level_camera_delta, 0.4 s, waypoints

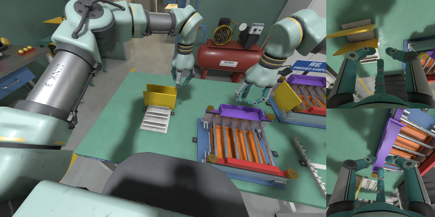R 331 339 350, 1 100 0, -37 0 -93, 27, tips 0 -22 146, 19 11 146, -19 11 146. L 80 347 464, 0 100 0, 99 0 15, 28, tips 0 22 147, 19 -11 147, -18 -11 147. Base. Camera 1330, 0 75 66, 100 0 0

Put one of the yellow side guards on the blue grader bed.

R489509503501481501501t500500500i500501500m500500500 L432522552500394500501t500500500i500500500m500500500 B500500500
